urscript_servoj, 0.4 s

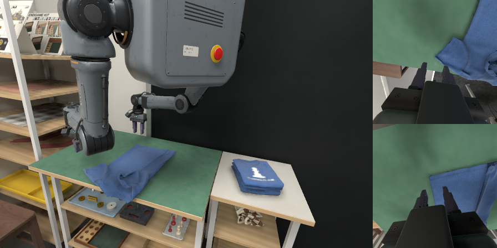R joints 27 -6 -13 60 -7 -87 77, 567 -107 112, 0 0 -100, -83 -56 -1, 40. L joints 6 -1 4 89 -20 -95 -39, 466 237 113, 0 0 -100, -83 -56 0, 40. Torso joints 591. Base. Camera -481 361 571, 73 -60 -33, -62 -78 7
servoj([0.4679, -0.1055, -0.2188, 1.0479, -0.1237, -1.5222, 1.3368]) # right
rq_move(147) # right
servoj([0.1023, -0.0238, 0.0638, 1.5584, -0.3495, -1.6630, -0.6839]) # left
rq_move(145) # left
set_torso([0.591])
set_base([0.000, 0.000, 0.0000])

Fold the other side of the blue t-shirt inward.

servoj([0.4599, -0.1020, -0.2182, 1.0585, -0.1249, -1.5266, 1.3362]) # right
servoj([0.0965, -0.0261, 0.0606, 1.5619, -0.3490, -1.6626, -0.6814]) # left
set_base([0.033, 0.023, 0.0012])
